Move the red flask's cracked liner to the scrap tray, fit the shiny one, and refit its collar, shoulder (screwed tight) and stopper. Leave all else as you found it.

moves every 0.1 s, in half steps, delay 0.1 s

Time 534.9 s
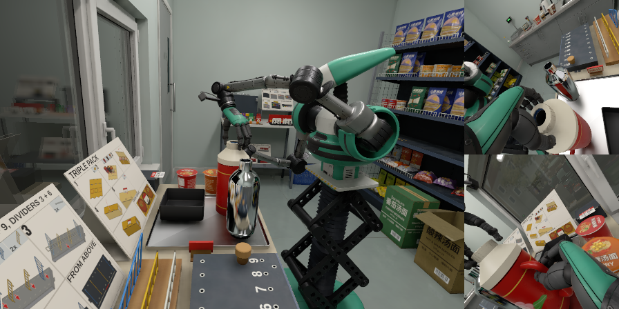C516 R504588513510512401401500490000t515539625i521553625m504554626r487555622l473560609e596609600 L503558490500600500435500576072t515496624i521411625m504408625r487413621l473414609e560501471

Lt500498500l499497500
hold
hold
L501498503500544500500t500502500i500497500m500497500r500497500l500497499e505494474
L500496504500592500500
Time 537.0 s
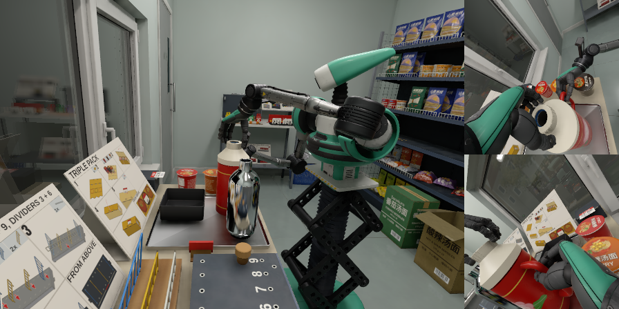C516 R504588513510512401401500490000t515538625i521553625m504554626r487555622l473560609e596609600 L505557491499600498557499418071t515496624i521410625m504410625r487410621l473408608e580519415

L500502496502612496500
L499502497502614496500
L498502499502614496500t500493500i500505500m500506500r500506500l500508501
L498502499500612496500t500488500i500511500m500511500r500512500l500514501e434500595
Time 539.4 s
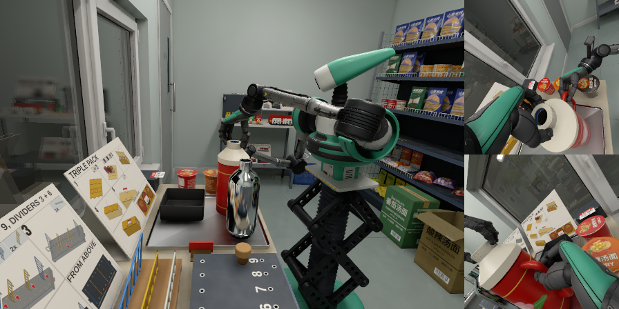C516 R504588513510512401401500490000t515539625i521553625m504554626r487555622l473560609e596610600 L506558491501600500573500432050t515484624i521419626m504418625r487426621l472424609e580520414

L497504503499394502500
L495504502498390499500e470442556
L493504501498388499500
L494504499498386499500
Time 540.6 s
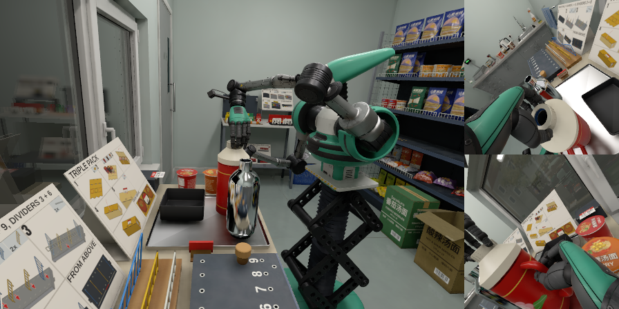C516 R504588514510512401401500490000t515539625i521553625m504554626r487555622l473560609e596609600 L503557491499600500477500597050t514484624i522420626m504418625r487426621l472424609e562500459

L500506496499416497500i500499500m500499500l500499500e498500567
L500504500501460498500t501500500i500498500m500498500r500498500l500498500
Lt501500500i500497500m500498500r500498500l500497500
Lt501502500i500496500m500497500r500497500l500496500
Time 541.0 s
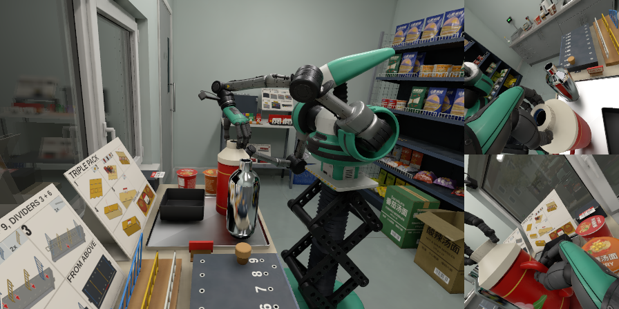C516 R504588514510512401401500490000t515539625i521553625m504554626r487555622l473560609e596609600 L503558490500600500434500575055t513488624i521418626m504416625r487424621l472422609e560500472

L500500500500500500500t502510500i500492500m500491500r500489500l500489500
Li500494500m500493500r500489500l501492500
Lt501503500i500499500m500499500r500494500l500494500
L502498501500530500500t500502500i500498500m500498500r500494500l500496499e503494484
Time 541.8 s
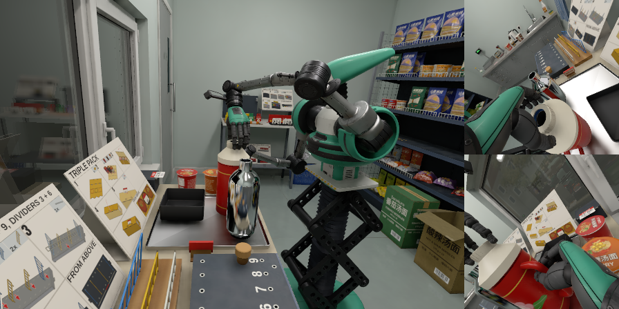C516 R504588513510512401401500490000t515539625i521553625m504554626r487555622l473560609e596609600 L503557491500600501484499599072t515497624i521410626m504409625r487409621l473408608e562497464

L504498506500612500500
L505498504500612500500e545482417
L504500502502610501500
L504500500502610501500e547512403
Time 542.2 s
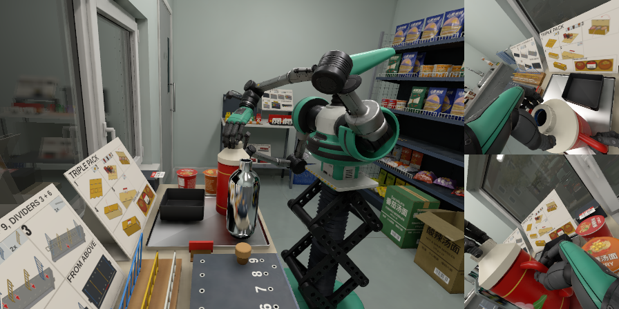C516 R504588514510512401401500490000t515539625i521553625m504554626r487555622l473560609e596609600 L504557492501600500563500578072t515497624i521410626m504409625r487409621l473408608e571491449

L506500501502612501500
L506500501502612501500e543544403
L505500498503610499500
L503500497503606499500
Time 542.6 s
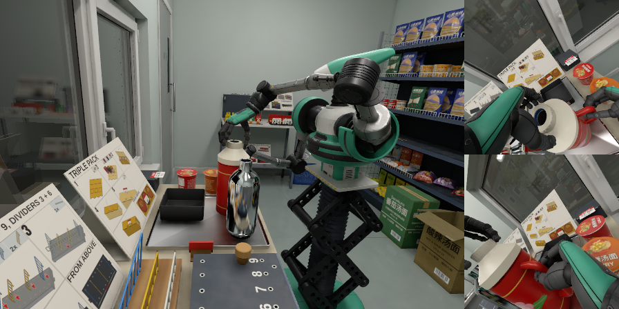C516 R504588513510512401401500490000t515539625i521553625m504554626r487555622l473560609e596609600 L505557492500600499600500506072t515497624i521410626m504409625r487409621l473408608e580497428

L502500496503602499500e514562445
L500500496503598499500e494576460
L499500497503598499500e471602473
L499502493501602498500e457600493
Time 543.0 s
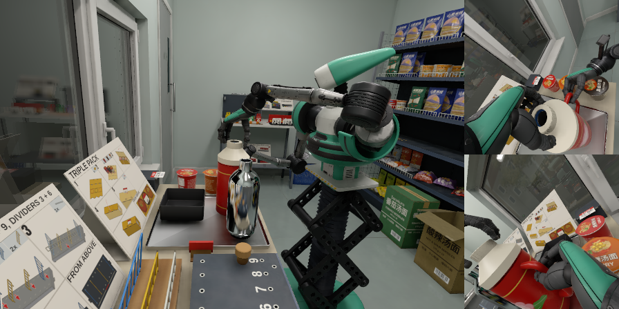C516 R504588514510512401401500490000t515539625i521553625m504554626r487555622l473560609e596609600 L505557492499600499577500436072t515497624i521410626m504409625r487409621l473408608e583511416

L500504491501606498500
L500502496502610496500
L499500497502612496500
L499502497502614496500t500496500i500502500m500503500r500504500l500503501e426514578
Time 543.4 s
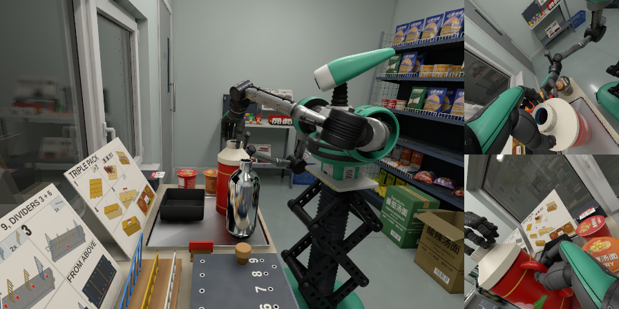C516 R504588513510512401401500490000t515539625i521552625m504554626r487555622l473560609e596609600 L505557490498600499508499400072t515497624i521410626m504409625r487409621l473408608e573527419

L499502497500614496500t500491500i500508500m500509500r500509500l500509501
L498502499500602496500t500488500i500511500m500512500r500512500l500512501
L499502502500562496500t500489500i500511500m500512500r500512500l500511500
L502500501t500490500i500499500m500498500r500511500l500509500
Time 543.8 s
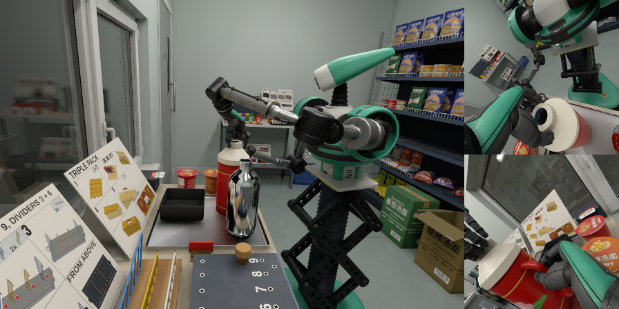C516 R504588514510512401401500490000t515538625i521552625m504554626r487555622l473560609e596609600 L505557490499600501437500422055t515487624i521418626m504418626r487419621l473419609e559529436

Li500504499m500502499r500502500l500501500
Lt501475495i499513498m500507498
L502500501498490499500t503461488i499524496m500515497e503494493
Rl499500500 L502500501498450499500t504458486i499525496m501515497r501502500
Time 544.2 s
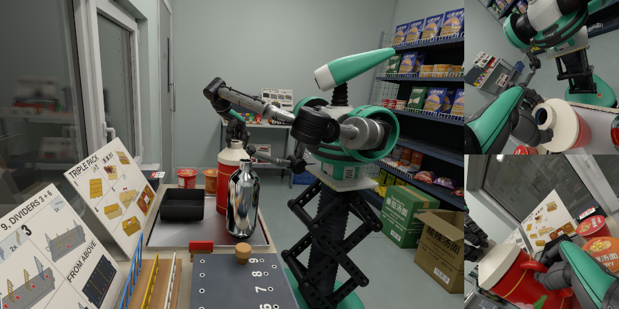C516 R504588513510512401401500490000t515538625i521552625m504554626r487555622l473560609e596609600 L505557490500600500435500424052t515484625i521418625m504417625r487424622l473422609e557529439

L504502502500410500500t504458485i499528494m501518496r501506499l500501500e551500418
L504502502502390501500i499529494m501519496l500503500
Rl500499500 L503502503502386501500t504458485r500506499
L502502505502386501500t504457484e571476432
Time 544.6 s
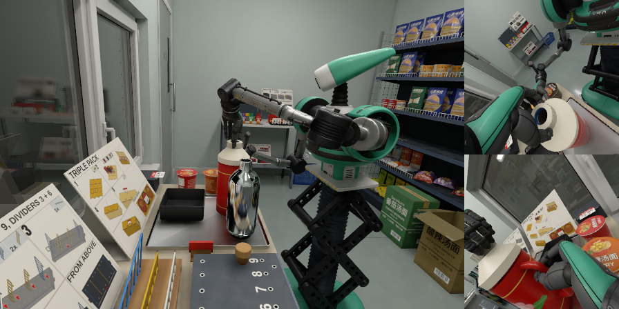C516 R504588513510512401401500490000t515539625i521553625m504554626r487555622l472560609e596609600 L505557490500600499494499400050t515483624i522419625m504418625r488425621l473424609e566528425

L499502506500388500500
L498502504500390500500
L498502504502394501500
L498502504502398501500e518452504
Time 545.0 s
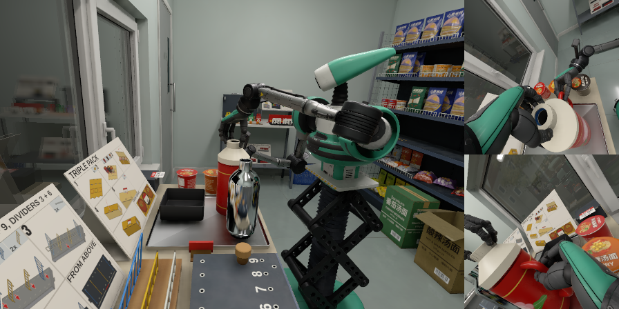C516 R504588514510512401401500490000t515539625i521553625m504554626r487555622l472560610e596609600 L505557491501600499561499421050t515484624i522420625m504419625r487426621l473424609e579522415

L496502505500398500500
L496504505498394499500
L495504502498390499500t506455484i498526494m500517496e469442558
L493504501498386499500
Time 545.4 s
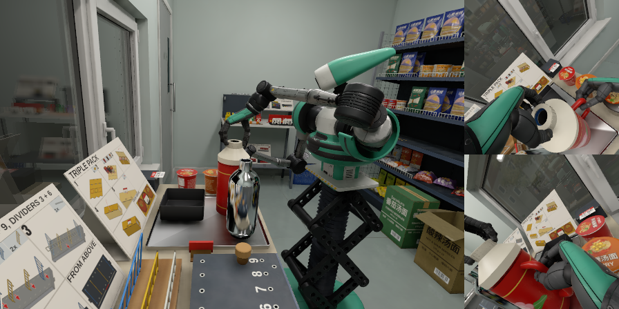C516 R504588513510512401401500490000t515539625i521553625m504554626r487555622l472560610e596609600 L505557492500600501600500494050t514485624i522420625m504419625r487426621l473424609e580511418

L494504499498386499500
L494504499498386499500e449466596
L495504497498386499500
L495504497497386497500e458478604
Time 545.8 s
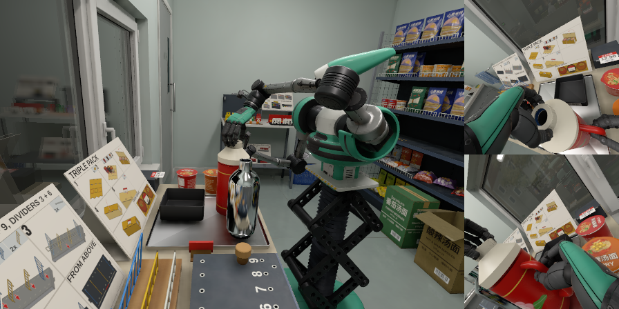C516 R504588513510512401401500490000t515539625i521553625m504554626r487555622l472560610e596609600 L504557492499600501571500570050t514485624i522420625m504419625r487427621l473424609e571502435

L495504497497386497500e464486602
L497506497497386497500e471496597
L500506496499386497500t506459487i499523495m500515497e474508585
L500506496499386497500t503480497i499510499m500507499r500502500e476514579
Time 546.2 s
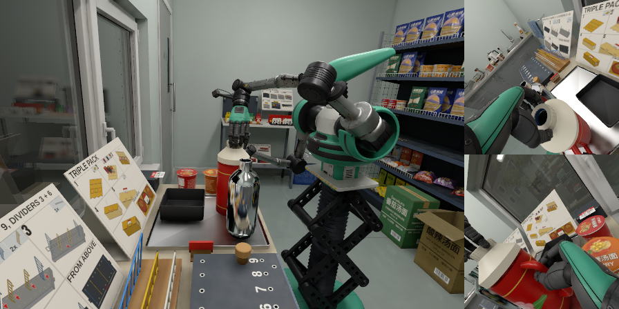C516 R504588513510512401401500490000t515539625i521553625m504554626r487555622l472560610e596609600 L503557491499600500496500600050t514485624i522420625m504419625r487427621l473424609e563499455

L501508494499388497500t500501500i500499500m501500500r500499500e486506584
L499506497499420497500m500499500l500499500e496502566
Rl501499500 L500504500501464498500t501500500i500498500m500498500r500498500l500498500
Lt501500500i500497500m500497500r500498500l500497500
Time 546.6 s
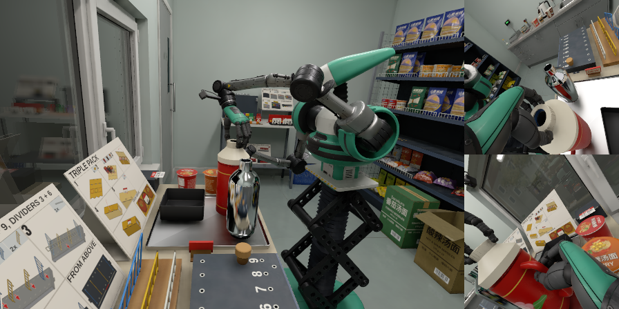C516 R504588514510512401401500490000t515539625i521553625m504554626r487555622l472560610e596609600 L503557490500600499437500578054t513488624i522420625m504418625r487426621l473424609e560500471

Lt501502500i500496500m500496500r500496500l500495500
Lt502510499i500491500m500491500r500488500l500488500
Li500493500m500494500
L499500502t501505500i499497500m500498500r501492500
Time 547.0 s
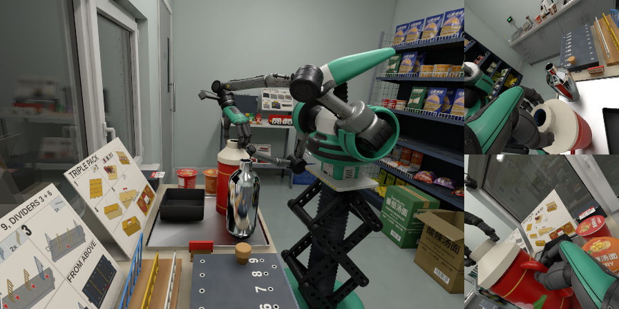C516 R504588514510512401401500490000t515538625i521553625m504554626r487555622l473560610e596609600 L503557490500600500434500575067t515494624i522412625m504411625r487417622l472413610e560500472

Lt500499500i499502500m500502500
L501500503m500503500
Lt500498500
Lt500499500
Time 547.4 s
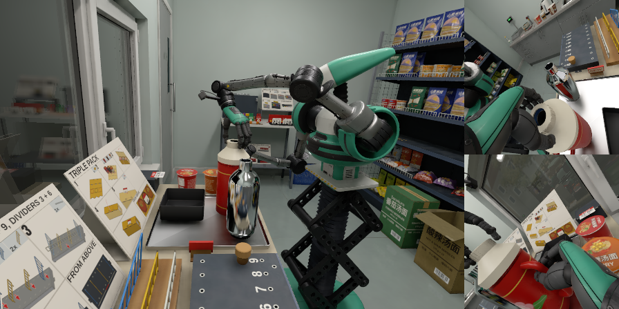C516 R504588513510512401401500490000t515538625i521553625m504554626r487555622l473560610e596609600 L503557490500600500434500575068t515495624i521412625m504412625r488412622l473412609e560500472

hold
Rl500499499 L500500500500514500500t500502500i500497500m500498500r500497500l500496499
L500498500500556500500e509490467
L501496503502594501500i500498500m500498500
Rl500501500 L500496504502610501500
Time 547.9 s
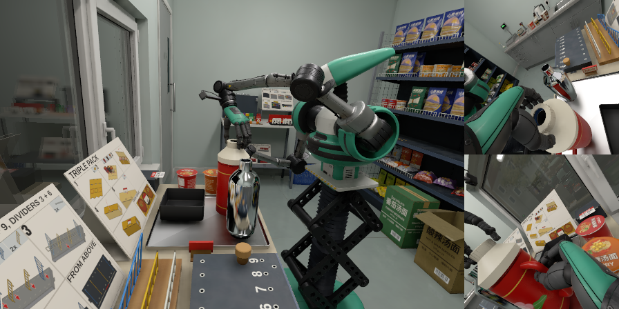C516 R504588514510512401401500490000t515538625i521553625m504554626r487555622l473560609e596609600 L503557490501600500449500586070t515496624i521410625m504411625r488410622l473409609e561499469

L502496505499612502500
L502498505499610502500
L503498503500610500500e544478419
L504500502500612500500
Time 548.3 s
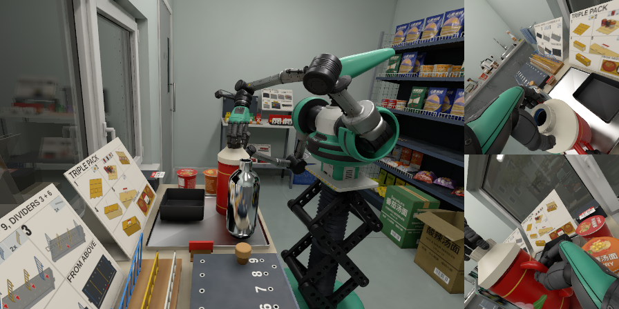C516 R504588514510512401401500490000t515538625i521553625m504554626r487555622l473561609e596610600 L503557491500600500528500596071t515496624i521410625m504410625r488409622l473408608e568492456

L505500503502612501500e547504403
L505500503503610499500
L506498501503610499500e544538401
L505500498503612499500
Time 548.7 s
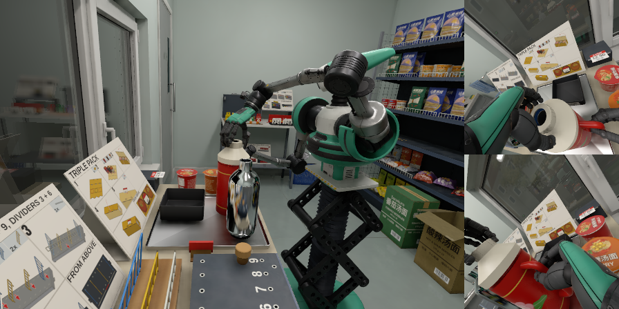C516 R504588513510512401401500490000t515538625i521553625m504554626r487555622l473561609e596609600 L504557492500600500590500544071t515496624i521410625m504410625r488409622l473408608e578493436

L503500497502610501500
L502500496502604501500e517562440
L502500496503598499500
L499498497503598499500e480592467
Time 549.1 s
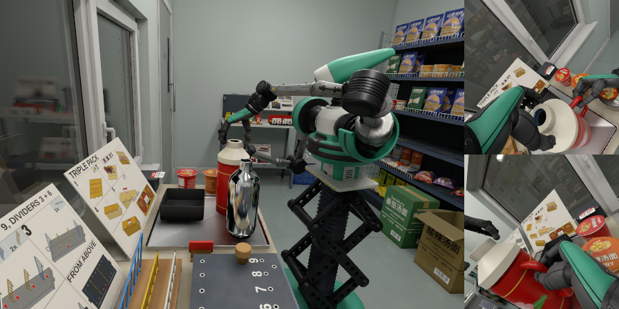C516 R504588513510512401401500490000t515538625i521553625m504554626r487555622l473561609e596609600 L505557492500600499594500465071t515496624i521410625m504410625r488409622l473408608e584505419

L498500495501600498500e459608483
L498504490502604496500
L499504493502608496500
L500502496502612496500
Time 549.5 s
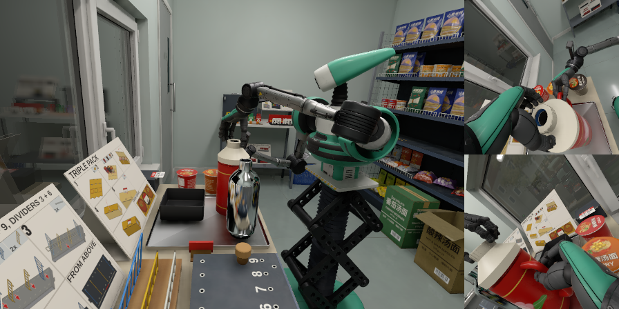C516 R504588513510512401401500490000t515538625i521553625m504554626r487555622l473561609e596609600 L505557491499600499545499411071t515496624i521410625m504410625r488409622l473408608e577523416

L501502498502614496500t500497500i500501500m500501500r500501500l500503501
L498502499502612496500t500491500i500507500m500507500r500507500l500509501e430510584
L498500499499610497500t500486500i500512500m500512500r500512500l500514501
L500500500499580497500t500487500i500512500m500512500r500512500l500512500
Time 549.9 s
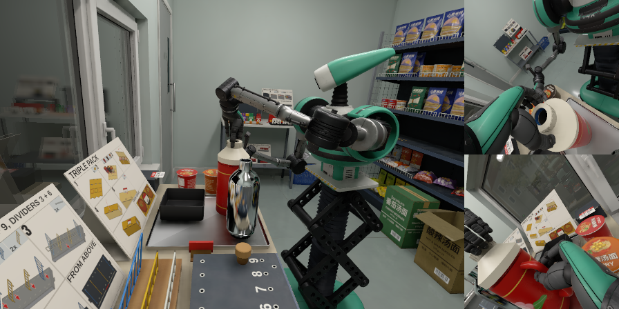C516 R504588513510512401401500490000t515538625i521552625m504554626r487555622l473561609e596609600 L505557490499600500475500403069t515495624i521411625m504411625r488410622l473410609e563529429

L502500501500536496500t500489500i500499500m500499500r500512500l500508500
Lt500489499i500505499m500501499r500502500l500498500
Lt501473494i500514498m501507498
Lt503459487i500525496m501514497
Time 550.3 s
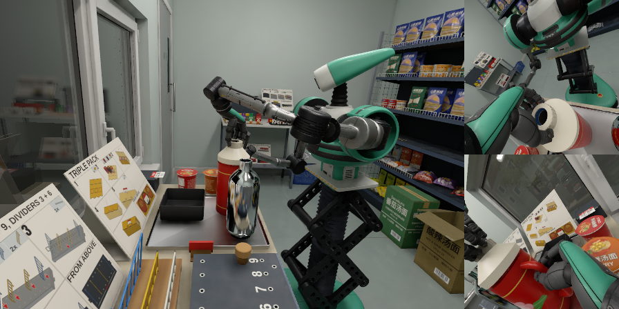C516 R504588514510512401401500490000t515538625i521552625m504554626r487555622l473561609e596609600 L505557490500600501434500424053t516485624i521417625m504416626r488425622l473424610e558528439

L503502503498470499500t503459486m501514497r500501500e518496471
L503502503498426499500t503458485i499528494m501517496r500506499l500502500
L504502502500400500500m500518496l500503500
L504504502502392501500r500506499e569498413
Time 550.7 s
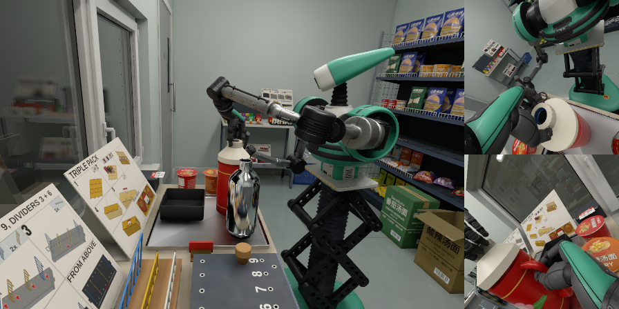C516 R504588514510512401401500490000t515539625i521553625m504554626r487555622l473561609e596609600 L505557490500600499455499411050t515483624i522418625m504417625r488423622l473420609e561528432

L503504503502392501500t505457484
L499502506500392500500e564474442
L499502506500392500500
L497504505502394501500
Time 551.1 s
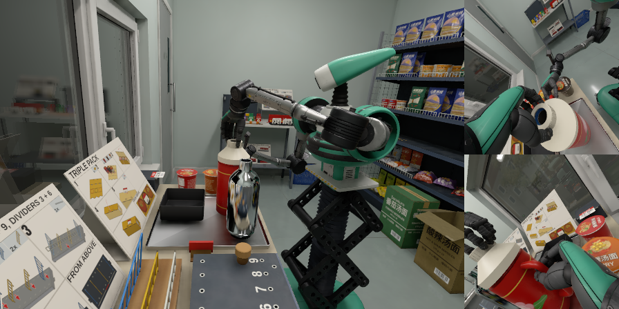C516 R504588513510512401401500490000t515539625i521553625m504554626r487555622l473561609e596609600 L506557491500600499532499405050t515483624i521419625m504418625r487425621l473423609e575525417

L498504504502396501500e529452494
L497504503500398500500
L496504505500396500500
L494504504499394502500e480446544
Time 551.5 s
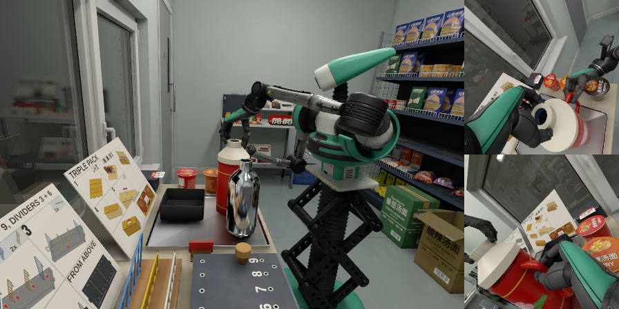C516 R504588513510512401401500490000t515539625i521553625m504554626r487555622l473561609e596609600 L506556492501600500588499453050t515483624i521419625m504418625r487425621l473423609e581515415

L495504502497392501500
L494504499498392499500e458448576
L492504498498390499500
L495504497498390499500
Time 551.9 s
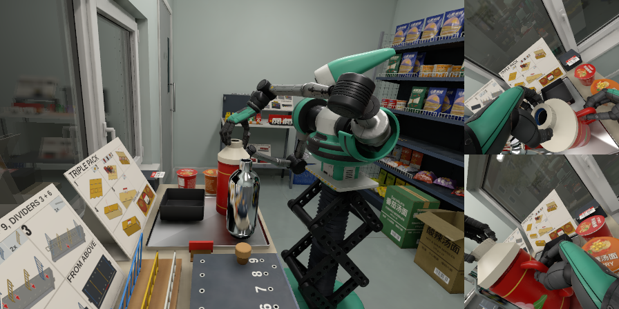C516 R504588514510512401401500490000t515539625i521553625m504554626r487555622l473561609e596609600 L505556492500600501596499529050t515484624i521419625m504418625r487425621l473423609e575505427

L495504497498390499500e452482595
L495506496496392498500e459482598
L496506494496392498500e466486597
L498506495496392498500e471496590
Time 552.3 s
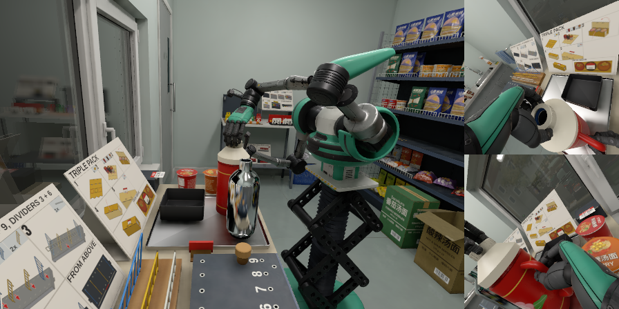C516 R504588513510512401401500490000t515539625i521553625m504554626r487555622l473561609e596609600 L504556492500600501546499589050t515484624i521419625m504418625r487426621l473423609e566499446

L498506495499390497500e473506587
L499508493499390497500e476516575
L501502494499416497500e485508561
L502494496499458497500
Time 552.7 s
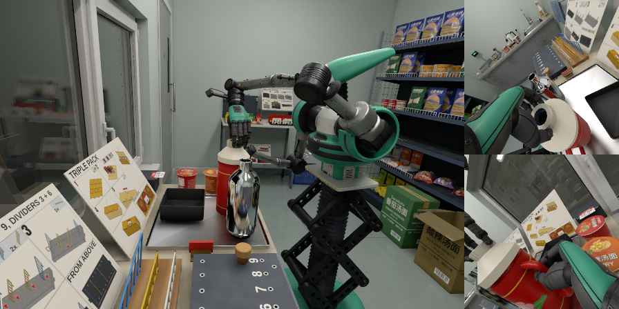C516 R504588514510512401401500490000t515539625i521553625m504554626r487555622l473561609e596609600 L503556491499600501478499598050t515484624i521419625m504418625r487426621l473423609e561500463

L501490498
Le503494508
hold
hold
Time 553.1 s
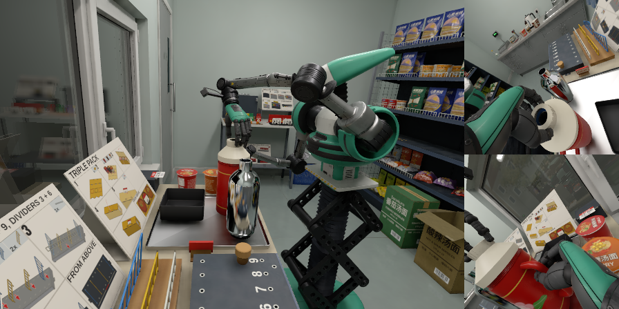C516 R504588513510512401401500490000t515539625i521553625m504554626r487555622l473561609e596609600 L503555490500600501452500587050t516484624i521419625m503418625r487426621l473423609e561499467

hold
L501474498500512500500
L500448500500526500500e521470503
L502432501500534500500e529462504
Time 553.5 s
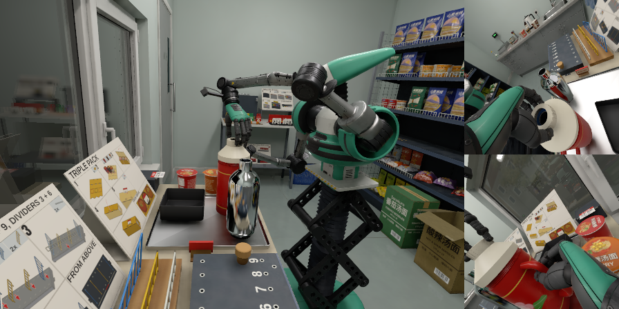C516 R504588513510512401401500490000t515539625i521553625m504554626r487555622l473561609e596609600 L503553490500600500455500589050t516484624i521419625m503418625r487426621l473423609e562498467

L502428501498536499500e528466502
L496432498500536500500t502456484i499526495m501515497r501503500e526470497
L489440495500536500500
L479458488500538500500
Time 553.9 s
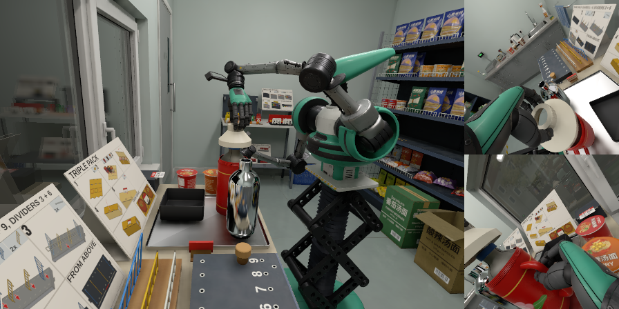C516 R504588514510512401401500490000t515539625i521553625m504554626r487555622l473561609e596609600 L503538490500600500479500598050t516484624i521419625m503418625r487426621l473423609e567491468

L471472482499538502500
L460492477499536502500
L451506473500536500500
L443518467500536500500
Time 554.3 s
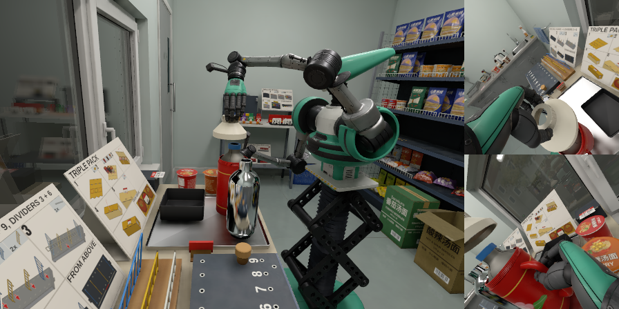C516 R504588513510512401401500490000t515539625i521553625m504554626r487555622l473561609e596609600 L497532487500600500507500600050t515484624i521419625m504418625r487425622l473423609e569489465

L441524466502538501500e491514476
L442526462502538501500e495512473
L446524460501538503500e494516466
L450524455501536503500e491526454
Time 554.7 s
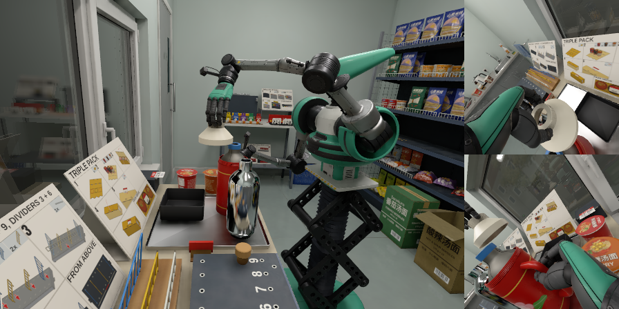C516 R504588513510512401401500490000t515539625i521553625m504554626r487555622l473561609e596609600 L485537479501600500534499594050t515484624i521419625m504418625r487425622l473423609e567492460

L454526452499536502500e493530448
L458526448499536502500
L462526445501538503500
L468524441502538501500
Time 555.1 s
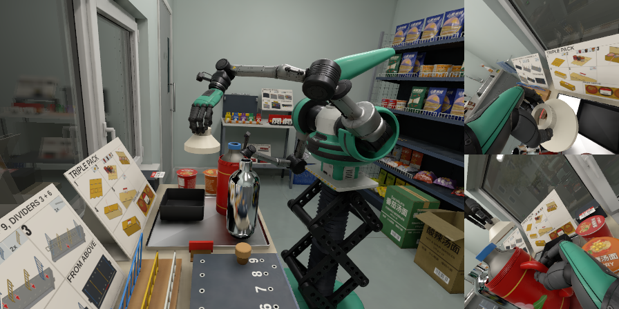C516 R504588513510512401401500490000t515539625i521553625m504554626r487555622l473561609e596609600 L476541471501600499555500583050t515484624i521419625m504418625r487425622l473423609e565498450

L471524438502536501500
L476528438502536501500
L479532442501538503500
L481536450501538503500e514522456
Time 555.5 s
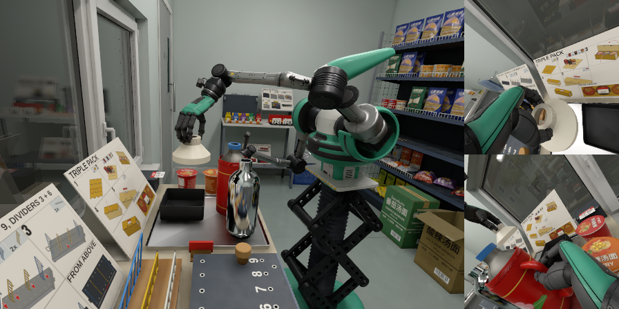C516 R504588513510512401401500490000t515539625i521553625m504554626r487555622l473561609e596609600 L469547458501600500576500565050t515484624i521419625m504418625r487425622l473423609e567503439

L485540456500536500500e511528461
L488546464500536500500e509534462
L489552471502536501500e508538464
L492558479502538501500e507534470
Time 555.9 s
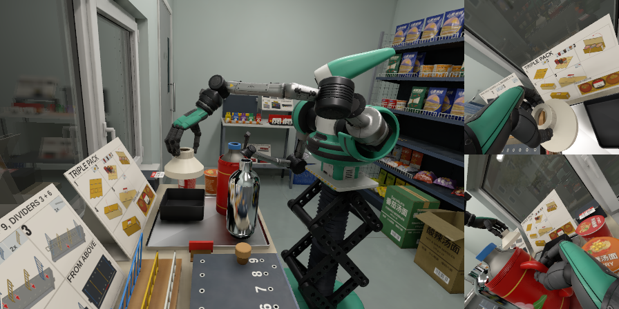C516 R504588514510512401401500490000t515539625i521553625m504554626r487555622l473561609e596609600 L465556446501600499593500538050t515484624i521419625m504418625r487425622l473423609e569509430

L495564487501538503500e506536472
L498568495499536502500e503542475
L501570498500536500500e501546478
L500572500502536501500e499544484
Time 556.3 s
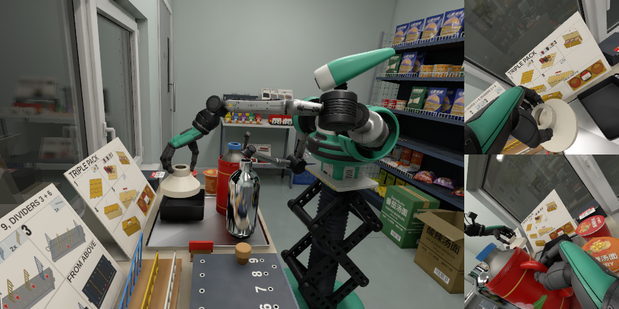C516 R504588513510512401401500490000t515539625i521553625m504554626r487555622l473561609e596609600 L463570443500600499599500511050t515484624i521419625m504418625r487425622l473423609e570518425

L500574500502538501500
L501574498500538500500
L501574498500536500500
L502574501502536501500
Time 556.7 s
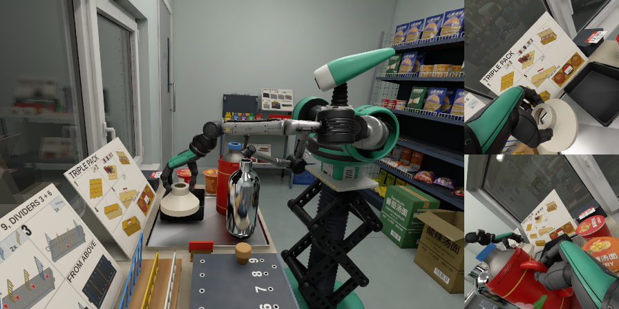C516 R504588513510512401401500490000t515539625i521553625m504554626r487555622l473561609e596609600 L463586443500600500599500483050t515484624i521419625m504418625r487425622l473423609e569528422

L501572503502538501500
L500572500499536502500
L500568500499532502500
L500552500500522500500
